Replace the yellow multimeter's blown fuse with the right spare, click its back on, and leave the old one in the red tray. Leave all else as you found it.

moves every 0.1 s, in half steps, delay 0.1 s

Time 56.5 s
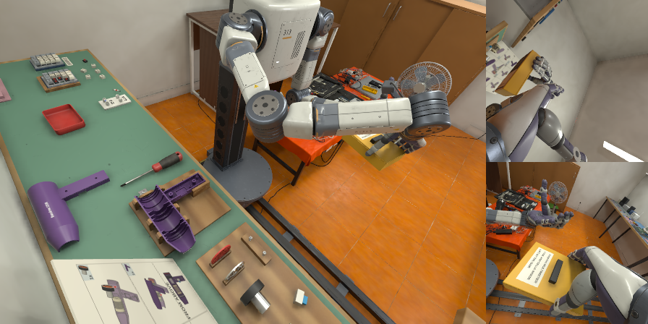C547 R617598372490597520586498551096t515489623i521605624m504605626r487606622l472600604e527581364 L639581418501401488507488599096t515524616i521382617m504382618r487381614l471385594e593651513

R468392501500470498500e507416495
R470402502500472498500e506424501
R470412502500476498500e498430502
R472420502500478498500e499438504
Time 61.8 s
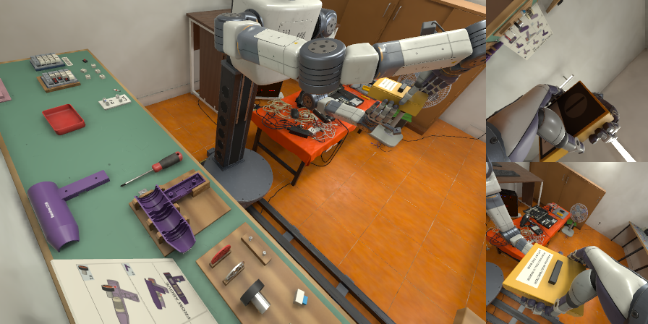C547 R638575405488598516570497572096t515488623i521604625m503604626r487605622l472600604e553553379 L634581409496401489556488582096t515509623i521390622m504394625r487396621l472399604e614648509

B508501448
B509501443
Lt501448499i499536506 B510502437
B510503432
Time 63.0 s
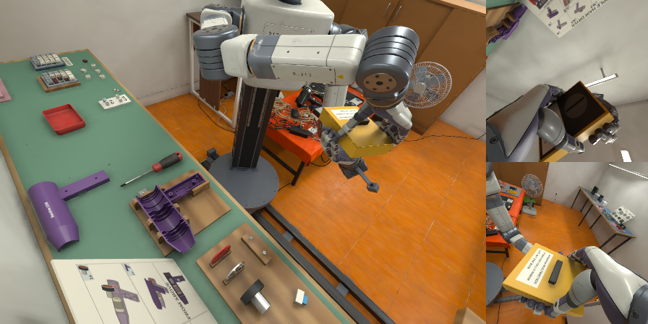C547 R578575351500598520598497519096t515488623i521604625m503604626r487605622l472600604e495553378 L577581357490401493593488535096t514509623i521390622m504395625r487396622l472399604e618648452

B511509410
B509510411
B508510413
Lt500450499i500536505r501511502 B507510415
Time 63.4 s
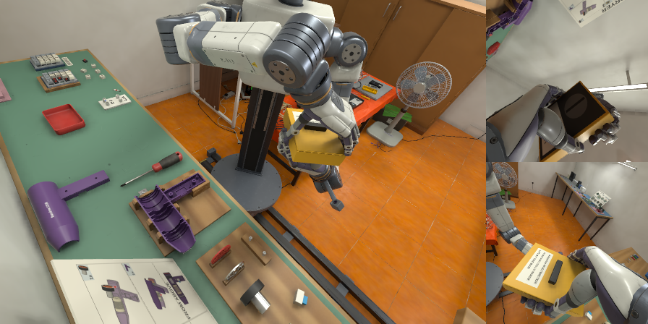C547 R547576343505598520600496493096t515488623i521604625m503604626r487605622l472600604e474553390 L548581348488401496599488510096t514509623i521391622m504395626r487397622l472399604e612648429

B506510417
B505510419
Rt503558500i499468504m502483500l498500500 B505509423
B504508427
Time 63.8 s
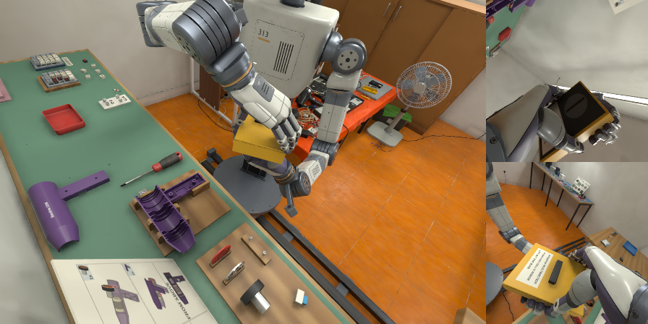C547 R519575343509598518595497470096t515488623i521604625m503604626r487605622l472600604e458553406 L521581349488401499598488487096t514509623i521391622m504395626r487396622l472399604e602648412

B502507432
B501507436
B502506441
B502505447
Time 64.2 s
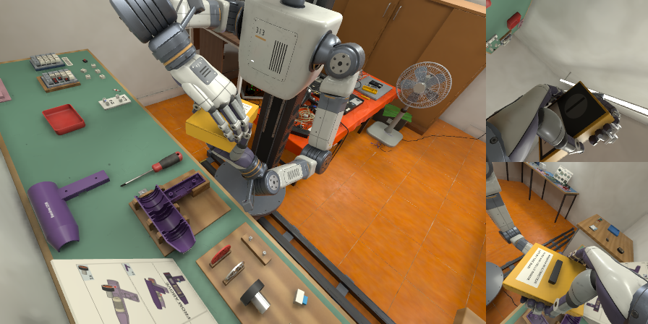C547 R497575350512598516588497453096t515488623i521604625m504604626r487605622l471600604e449553424 L499581355488401502594488468096t514509623i521391623m504396626r487397622l472399604e591648401

B500504454
Lt500451500 B500504460
R505498503500502500500 B501503467
R502498500 B500503473
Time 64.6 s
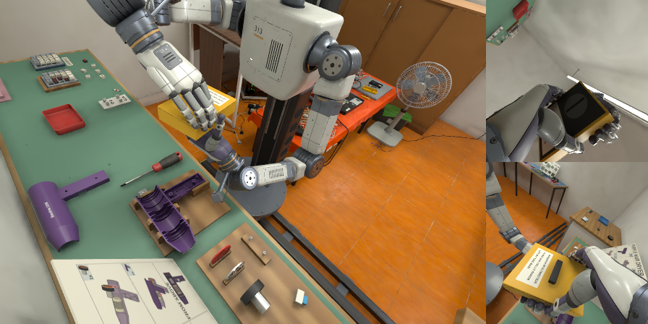C547 R482575357514598514581497442096t515488623i521604625m504604626r487605622l471600604e444553437 L486581361488401503589488456096t514510623i521391622m504395626r487397622l472399604e582648395

B499502481
B500501489
hold
hold
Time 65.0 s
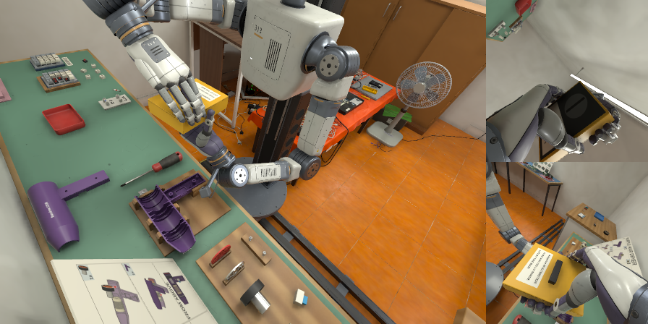C547 R477575360515598514578497437096t515488623i521604625m504604626r487605622l471600604e443553443 L481581364489401504587488452096t514510623i521391622m504395626r487397622l472399604e577648393

hold
hold
hold
hold
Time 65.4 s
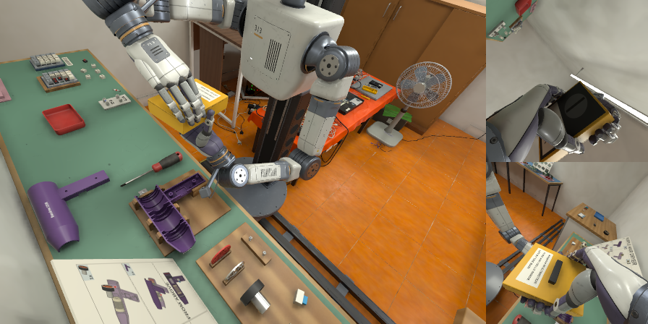C547 R477575360515598514578497438096t515488623i521604625m504604626r487605622l471600604e443553443 L481581364488401504587488452096t514510623i521391622m504395626r487397622l472399604e577648393

R500498500500500500500t501555501i498469504r501489502l499499501 L500500500500500500500
R500500500t500526504i499485503m501492500r500495501l500499501
Rt500499500i501500500m500501500r500501500l500500499
Rt500498499i500502500m500502500r500503500l499504498
Rt500496498i500504499m500504499r500504498l499504498
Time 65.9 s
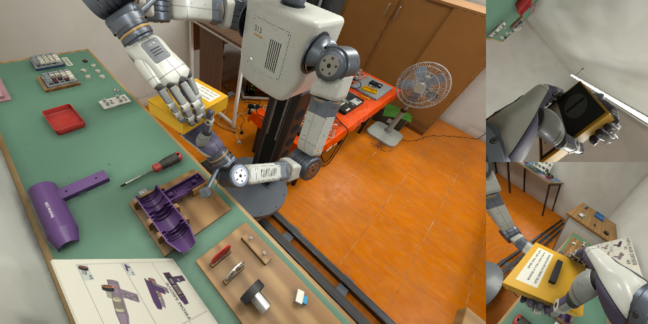C547 R477575360515598514578497438096t515487623i521605624m504605625r487605622l472600605e443553443 L481581364488401504587488452096t514510623i521391622m505395626r487397622l472399604e578648392

Rt500491495i500512492m500512493r500509495l499515490
Rt500488493i500512492m500512493r500510494l500512491
Rt499494496i500508494m500508495l501507495
Rt498499499i500502499l500503498
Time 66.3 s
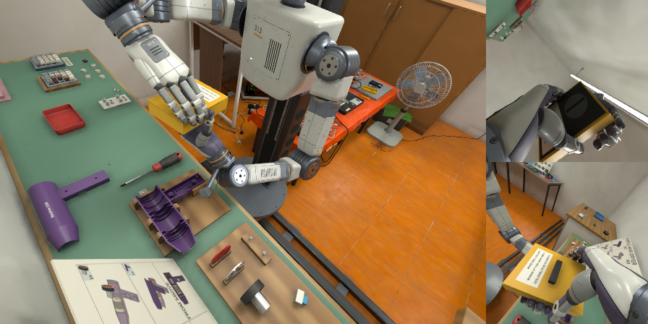C547 R477575360515598514578497437096t515477618i521615619m504615620r487614617l471611597e443553443 L481581364488401503587488452096t514510623i521391623m505395626r487397622l472399604e577648393

Rt500501500l500501499
Rt501501500l500501499
R500488500t501500500
R502472502
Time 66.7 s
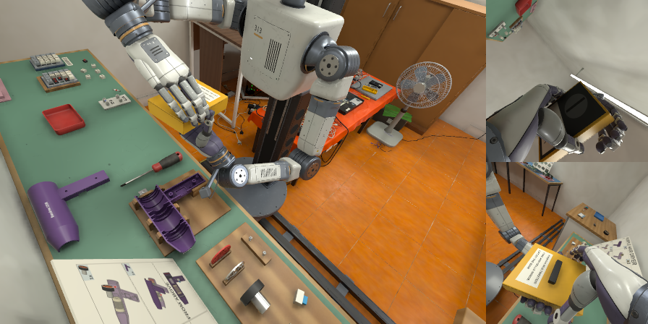C547 R477575360515598514578497437096t514476617i521617617m504618619r487618615l472613596e443553443 L481581364488401504587488452096t514510623i521391623m505395626r487397622l472399604e577648393

R502448502
R502428502
R502436500 Lt501451501i499537505m500518501r500512502
R502464500
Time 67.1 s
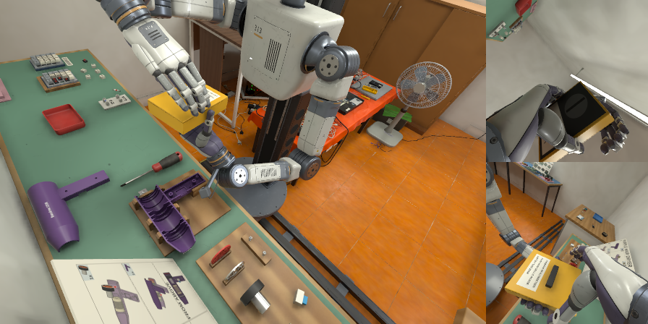C547 R477567360515598514578497437096t515476617i521617617m504618619r487618615l472613596e445549442 L481581364488401504587488452096t514510623i521391623m505395626r487397622l472399604e577648393

hold
hold
hold
hold
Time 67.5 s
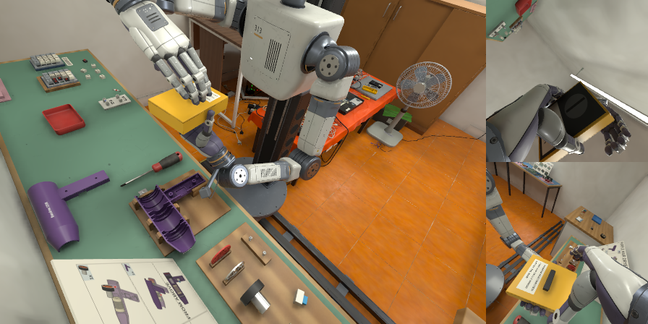C547 R478562360515598514578497438096t515476617i521617617m504618619r487618615l472613596e447546441 L481581364488401504587488452096t514511623i521391623m504395626r487397622l472399604e577648393

Rt500501501i501498502m501499501r500498501
Rt500505503i502494504m501496502r500479503l500493504
Rt500509505i502491506m502492505r501436488l503461510
R500498502t500510505i502491505m502491505r503428460l506432490
Rm501493504r502451450l506437460
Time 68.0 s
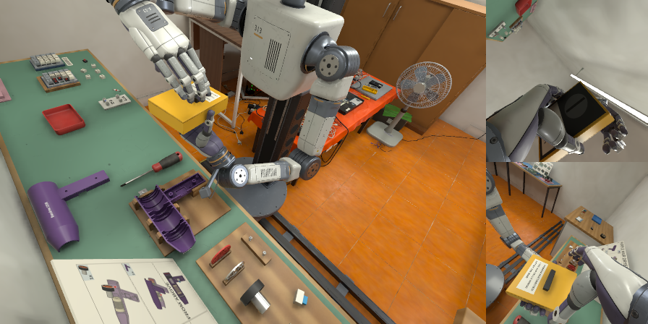C547 R478562360515598514578497437096t515481620i523612621m505614621r487589618l473601604e447546441 L481581364488401504587488452096t514511623i521391623m504395626r487397622l472399604e577648393

Rm501496502r502484467l503468456
R500500500l501494474
Rr501500498l501500494
R500500500500502500500t500507501i500493501m500492500r500500495l501500496
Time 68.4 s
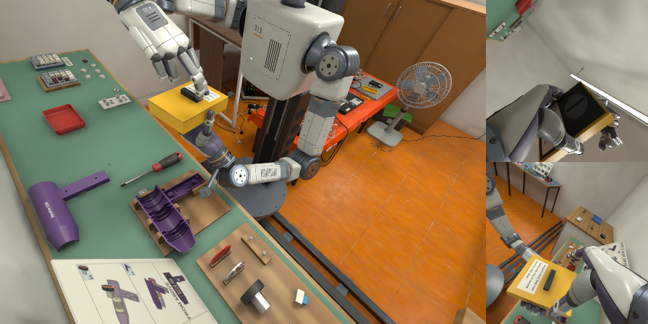C547 R478562360515598514578497437096t515487623i524606624m506607625r490540571l478539564e447546441 L481581364488401504587488452096t514511623i521391623m504395626r487397622l472399604e577648393

R502500502500508502500t500512501i500488501m500488500
R503500504498518502500t500511501i500486501m500488500r500500497
R503500506499528504500t500511500i500488500m500488500e471490535
R503500508499536504500t500507500i500488500m500488500
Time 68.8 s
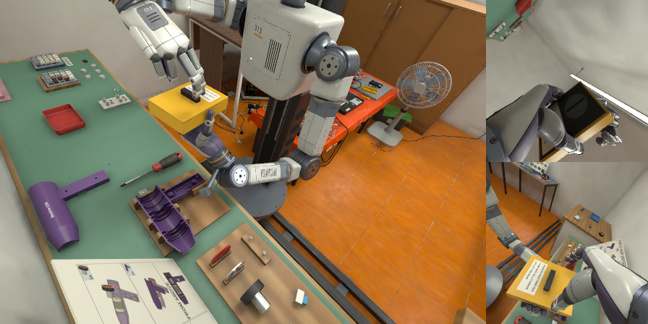C547 R478562360515598513575498433082t515498624i524594625m506596625r490540566l479539560e445546443 L481581364488401504587488452096t514511623i521391623m504395626r487397622l472399604e577648393

R503500508499540506500t500506500i500489500m500488500
R505500507499542506500t500507500i500488500m500488500
R505498505499542506500t500510500i500488500m500488500
R505500505499542506500t500511500i500495500m500490500
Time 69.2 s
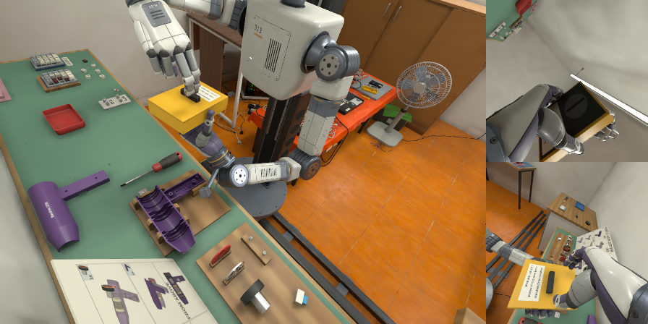C547 R478562361514599508556499417059t515507624i524580626m506581625r490540566l479539560e440543450 L481581364488401504587488452096t514511623i521391623m504395626r487397622l472399604e578647393

R505500507499542506500t500511500i500495500m500495500e491464534
R505500507499542506500t500499500i500498500m500499500
R505498507499542506500t501512498i499490498m500493498r500500498l500500499
R505498505499542508500t500504500i500499500m500499500r500500499l500500499
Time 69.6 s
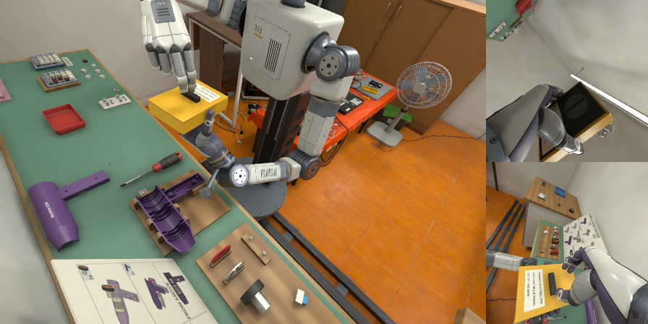C547 R479562362511599504531501405039t515518625i524572626m506572625r490540566l479539560e438537457 L481581364488401504587488452096t514511623i521391623m504395626r487397622l472399604e578648393

R505500505499540508500r500500501l500501500
R505500507499542506500t501513497i500496499m500495499r500500499l500500499
R505500507499542506500t500500501i500502500m500501500r500500501l500500501
R505498507497542507500t500498500i500502500e522454511
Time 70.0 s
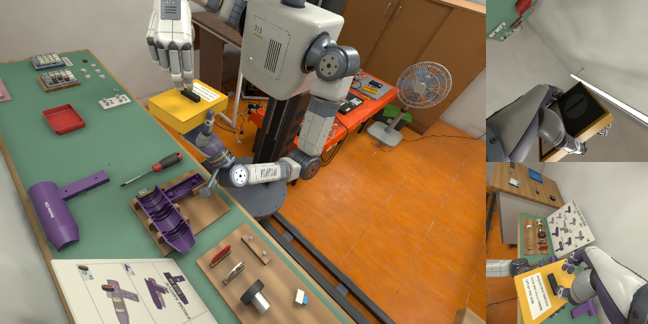C547 R480562363508600501507501400033t515523624i524570625m506570625r490540566l479539559e439530460 L481581364488401504587488452096t514511623i521391623m504395626r487397622l472399604e577648393

R507500505499542506500m500504501r500500501e529452504
R507500505499542506500t500497500
R505500505499542506500
R505500505499542508500
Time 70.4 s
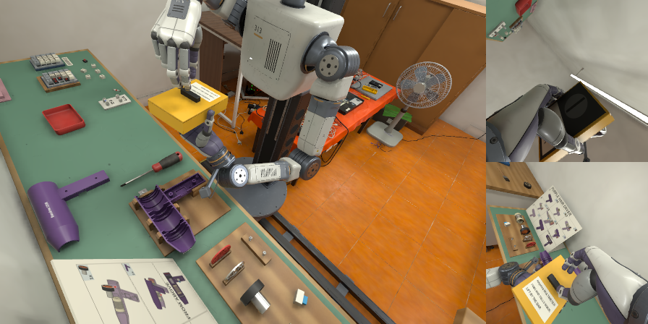C547 R480562364503600498476499403033t515523624i524570625m506571625r490540566l478539560e444521461 L481581364488401504587488452096t514511623i521391623m504395626r487397622l472399604e577648393

R505500505499540506500
R505500505499538506500
R505500505499530506500
R503500504499522504500
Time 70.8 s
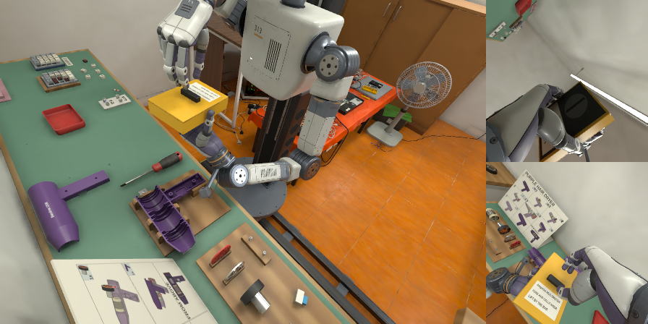C547 R481562365498600497451497413033t515523624i524571625m506571625r490540566l478539560e450515460 L481581364488401504587488452096t514511623i521391623m504395626r487397622l472399604e577648393

R502500502500512502500
hold
hold
R500502500500500500500 Lt501450500m500517501
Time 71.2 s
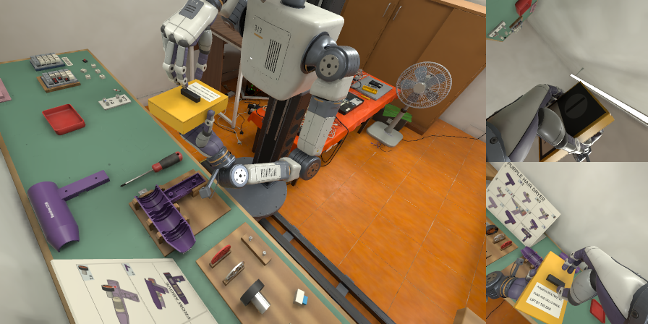C547 R481563365496600497442495419033t515523624i524571625m506571625r490540566l478539560e453513458 L481581364488401504587488452096t514511623i521391623m504395626r487397622l472399604e577648393

R502516502
R502530502498500500500e498504498
R502538502e496506499
R500534500e495506497
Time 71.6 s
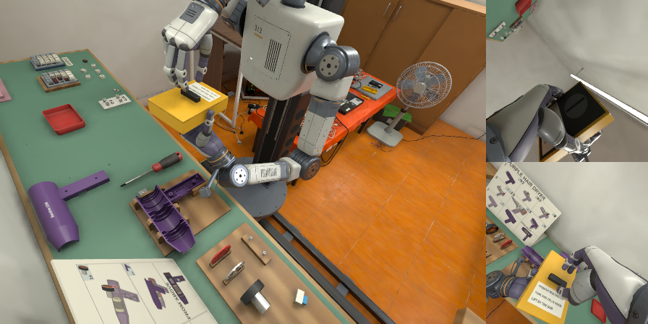C547 R482565366496600497442495419033t515523624i524571625m506571625r490540566l478539560e452514458 L481581364488401504587488452096t515510623i521391622m504395626r487397622l472399604e577648393

R502528500
R500524500
R500514500
R500506500
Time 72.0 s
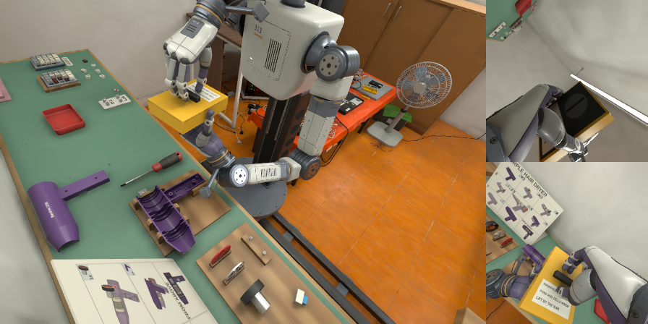C547 R482571365496600496442495419033t515523624i524571625m506571625r490540566l478539560e452515457 L481581364488401504587488452096t515510623i521391622m504395626r487397622l472399604e578647393

hold
Rt500505500i500496500m500495500
hold
Ri500496500m500495500
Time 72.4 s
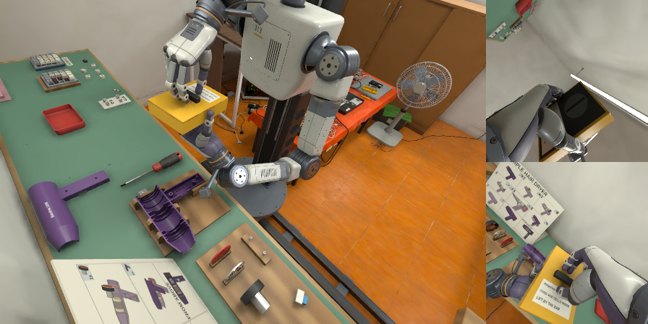C547 R482572365496600496442495419031t515523624i524569625m506568625r490540566l478539560e452516457 L481581364488401504587488452096t515510623i521391622m504395626r487397622l472399604e577647393

Rt500505500i500496500m500495500
Rt500505500i500496500m500495500
Rt500505500i500496500m500495500
Rt500506500i500496500m500495500
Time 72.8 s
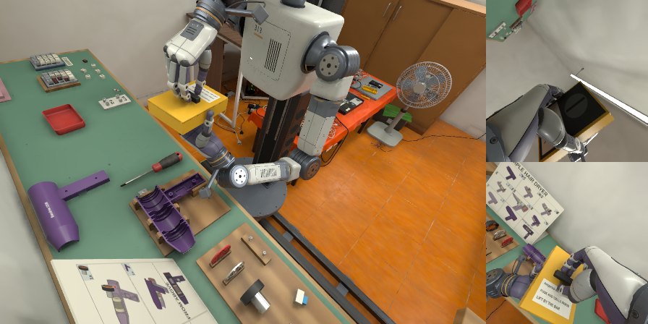C547 R482572365496600496442495419022t515526625i524564625m506562625r490540566l478539560e452516457 L481581364488401504587488452096t515510623i521391622m504395626r487397622l472399604e577647393

Rt500506499i500496500m500495500 Lt499450500
Rt500507499i500495500m500501500
Rt500507499i500495500
Rt500505500i500499500m500502500
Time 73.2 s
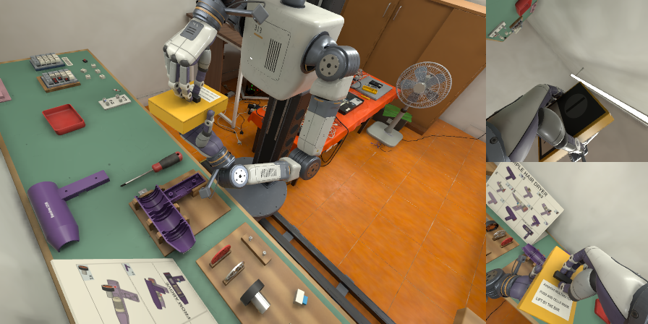C547 R481572365496600496442495419013t515532624i524559626m507560625r490540566l478539560e452515457 L481581364489401504587488452096t514510623i521391622m504395626r487397622l472399604e577647393

Rt500502500
Rt501509497i499494498m500494498r500500499l500500499
Rt502518493i498488496m499490496r500500497l501500497
Rt503525489i497484494m499487494
Rr500500497l501501497
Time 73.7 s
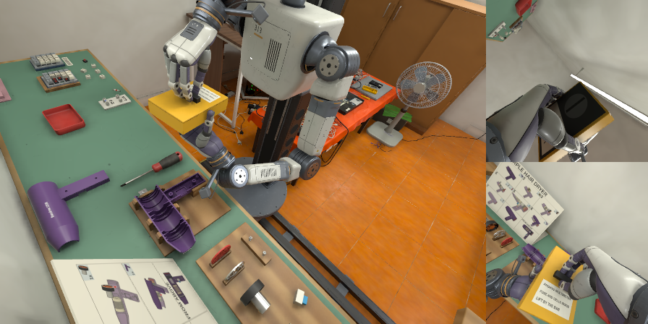C547 R481572365496600496442495419010t515534624i524559626m507559625r490540565l479539559e452515457 L481581364489401504587488452096t514510623i521391622m504395626r487397622l472399604e577647393

Rt502525490i497485494r500500497l501500497
Rr500500497
Rr500500497l500500498
hold
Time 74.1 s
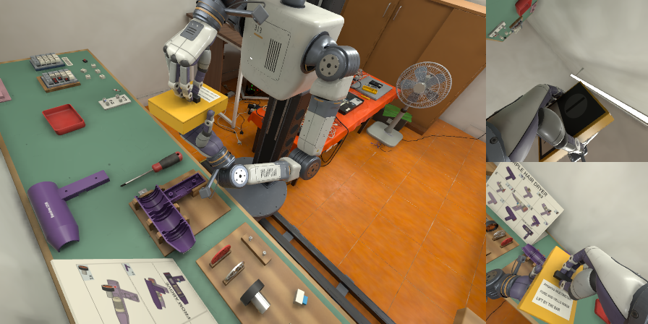C547 R481572365496600496442494419009t515535624i524558625m506558625r490540561l479539555e452515457 L481581364488401504587488452096t514510623i521391622m504395626r487397622l472399604e578647393

Rr500501497l500500498
R500502502500500500500t503529486i497482492m499486493l500501498
Rt506543474i495475487m498479488
R502500502t507545472i494474487m498478487r499501499l500501499
R502492500500500500500i493473487m498477487r499501499l500501499
R502484500t507545471
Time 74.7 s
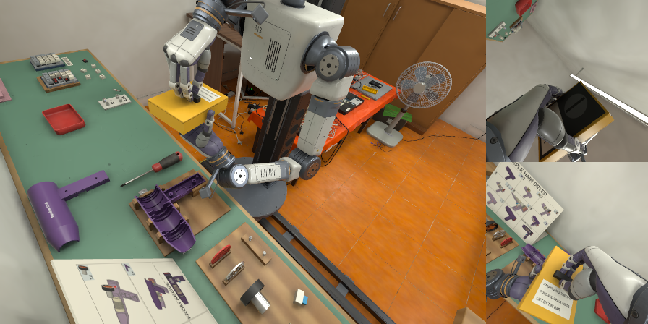C547 R481572365496600496442494419008t515536624i525558625m507558625r490541557l479541552e451515457 L481581364489401504587488452096t514510623i521391622m504395626r487397622l472399604e578647393

R502478500
R500474502i494473486r500501499
R500468502
R500464502
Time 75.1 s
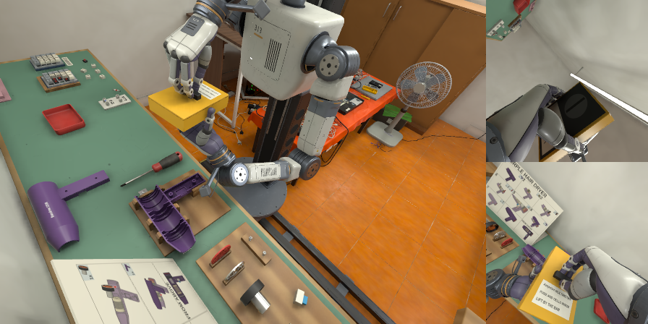C547 R482569365496600496442495419007t515535624i524558626m506558625r490542557l478541551e452515457 L481580364489401504587489452096t514510623i521391622m504395626r487397622l472399604e577647392

R500472502
R502480502
R500486500
R500494500
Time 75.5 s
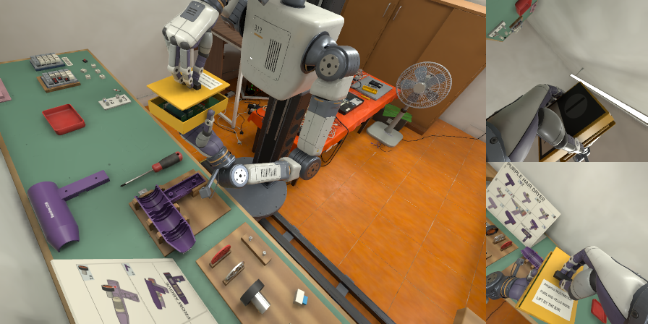C547 R482563366496600496442494419007t515536624i523558626m505558625r490542556l478541551e453513458 L481581364488401504587488452096t514510623i521391622m504395626r487397622l472399604e578647393

hold
hold
R500486500t506540478i496476489m499481489r500501499
R500472502t504534483i497479491m500484491e509488507
R502462502t503531486i497481492m499485493e511484508
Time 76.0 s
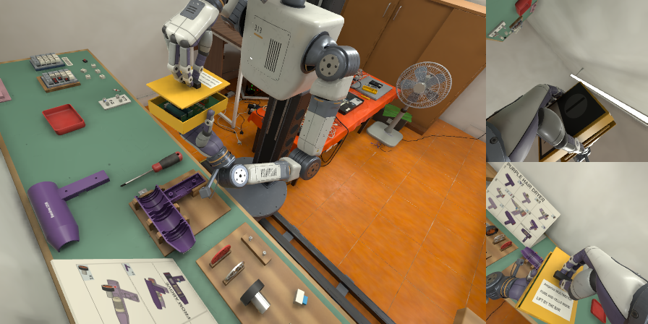C547 R482562365496600496442494419008t515536624i523558626m506558625r490542556l478541551e453513458 L481581364488401504587488452096t514510623i521391622m504395626r487397622l472399604e577647393

R504464501t503528487i497483492m497487493
R502474500t504527489i497485494m496487494
Rt504526489i496487494
Rt505525490m498487494
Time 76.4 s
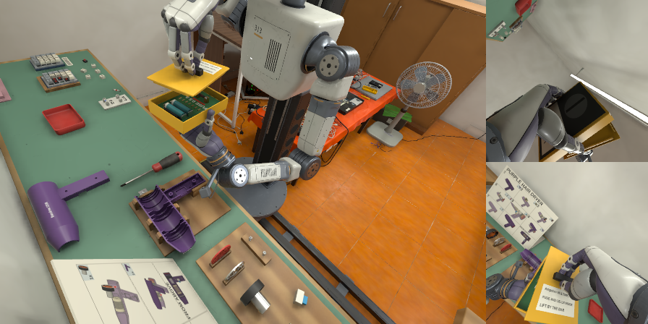C547 R482556366496600496442494419008t513535624i526556625m508559626r490543556l478541551e455511460 L481581364488401504587488452096t514510623i521391622m504395626r487397622l472399604e577648393

Rt505524491i496488495m499488494
Rt505523491
R491500509
R473500524500504500500t505523491m498489495
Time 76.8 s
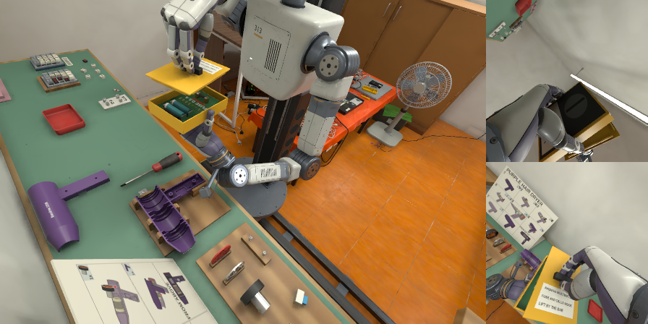C547 R482556366496600496442494419009t514534624i524557625m507559625r490543556l478541551e455511460 L481581364488401504587488452096t514510623i521391622m504395626r487397622l472399604e577648393

R447500542500506500500
R424498560500508500500e455502567
R409502572500510500500e449506580
R404504579502510500500e448510588
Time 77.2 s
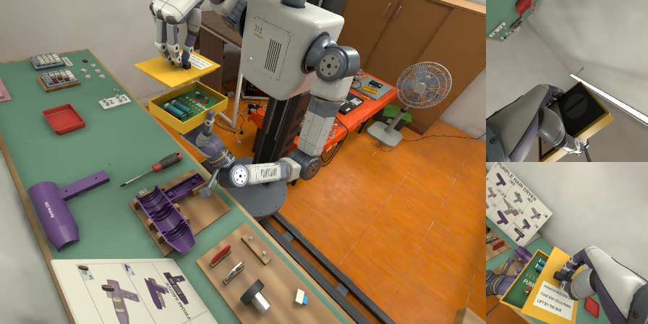C547 R473556372496600496439494421009t514534624i523557626m506558625r490543556l478541551e449511467 L481581364488401504587488452096t514510623i521391622m504395626r487397622l472399604e578648393

R406518578502510500500e450520584 Li500538505m501516501
R411534572502510500500e453528580 L500500500
R417556567502510500500e454536573
R424572560502508500500e457542565 L500500500502498498500
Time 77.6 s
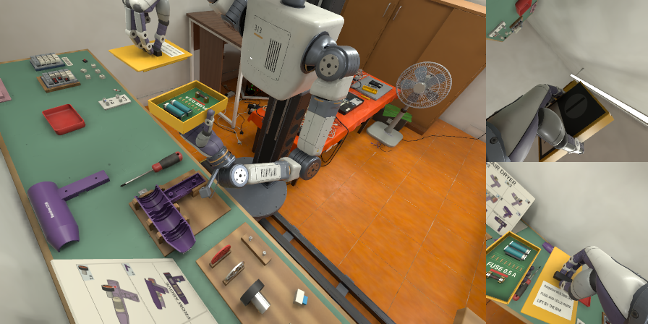C547 R455559387496600497434495425009t514534624i523557626m506558625r490543556l478541551e439514483 L481581364488401504587488452096t514510623i521391622m504395626r487397622l472399604e578648393

R431584554500508500500e462546558 L500500500
R439592551500508500500e465550552
R442596549t505522492m500490495e468552547
R442598547502506500500e470552545 L500498502
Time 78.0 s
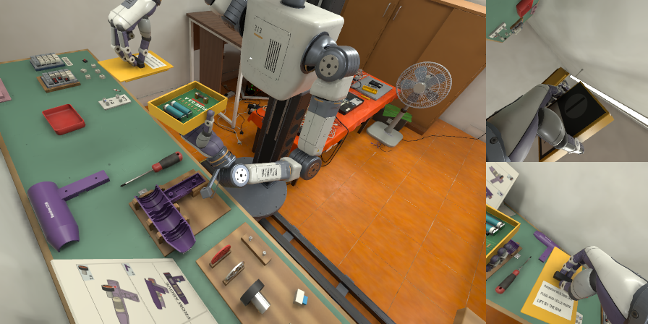C547 R442574397496600497430495429009t514534624i523557626m506558625r490543556l478541551e431523495 L481582364487401503587487453096t514510623i521391622m504395626r487397622l472399604e578648393

R442598547502506500500e474552544 L500500502502500500500
R442598547500508502500e478554544
R442598547500506502500e480554545
R444598547500506500500e484554541 L502500500500498498500
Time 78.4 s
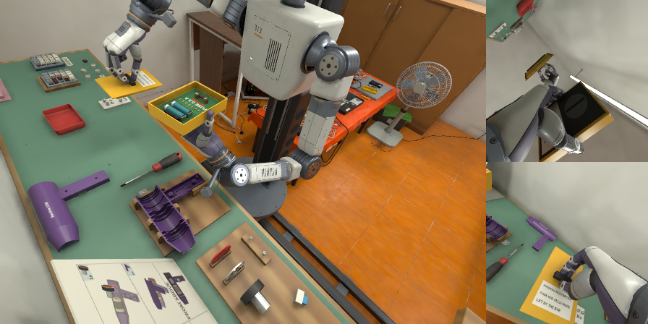C547 R430593406496600498427496432009t515534624i523557626m507558625r490543556l478541551e426534504 L481582364487401502587488453096t514510623i521391622m504395626r487397622l472399604e578648393

R442598547502506500500e486554540
R442600547500506500500e489556538 Lt501450500
R444596545500506500500e491554538 L500500502
R447592542500506500500e494546529 L500500502502500500500
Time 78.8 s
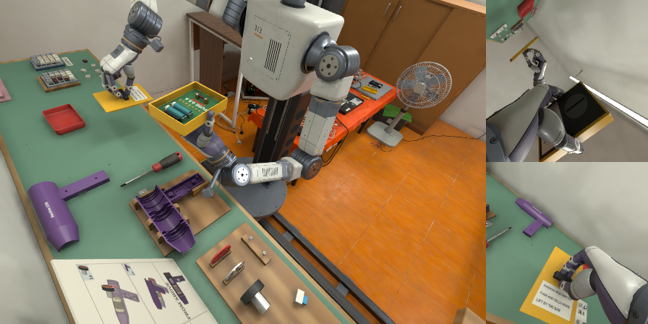C547 R419612415496600499425496434009t515534624i523557626m507558625r490543556l478541551e423544512 L481582364486401502587487453096t514510623i521391622m504395626r487397622l472399604e579648393

R453588539500506500500
R460586534 L500500500
R475576522500504500500
R485566510
